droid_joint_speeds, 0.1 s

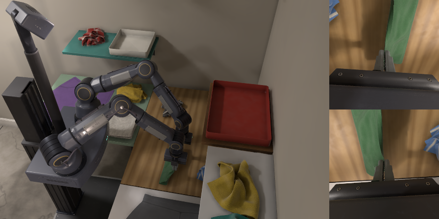R joints -43 85 -52 67 -136 -57 91, 555 -7 822, -4 1 -100, 100 -6 -4, 2. L joints 4 67 17 73 -46 55 -59, 566 124 822, -4 0 -100, -100 6 4, 2. Torso joints 568. Base. Camera 681 -927 2154, -13 70 -70, 99 16 -2

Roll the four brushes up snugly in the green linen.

[0.16, 0.16, 0.00, -0.31, -0.03, -0.17, 0.08, 0.96, -0.02, 0.20, -0.01, -0.29, 0.03, 0.14, -0.10, 0.97, 0.000, 0.000, 0.000, 0.00]
